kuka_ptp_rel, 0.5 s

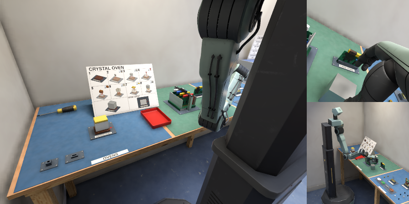R joints 68 17 107 36 -86 -39, 425 -466 107, 23 -8 -97, 92 -32 24, 84, tips 19 5 148, 31 107 150, 8 108 150, -13 48 79. Torso joints 657. Base. Camera -196 345 483, 77 -43 -46, -46 -89 6

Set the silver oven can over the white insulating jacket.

PTP_REL {A1 -0.32, A2 -3.17, A3 -2.90, A4 0.53, A5 4.91, A6 -3.01}
GRIP(62.7)
SET_thumb({thumb_x 0.2, thumb_y 8.3, thumb_z 0.0})
SET_index({index_x -0.1, index_y -9.3, index_z 0.0})
SET_middle({middle_x -0.1, middle_y -8.1, middle_z 0.0})
